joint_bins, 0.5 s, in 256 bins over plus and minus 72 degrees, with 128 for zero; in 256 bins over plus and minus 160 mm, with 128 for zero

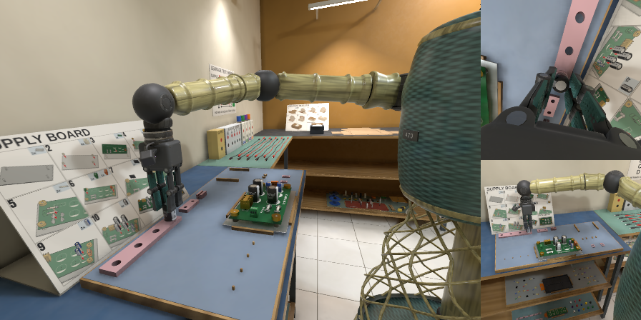R joints 97 7 79 70 -80 -83 -14, 847 150 80, 0 0 -100, 97 -26 0, 27. Torso joints 561. Base. Camera 627 648 300, 7 -97 -24, -100 -6 -5

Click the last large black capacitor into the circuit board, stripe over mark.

136 139 132 151 131 124 140 0 128 128 128 128
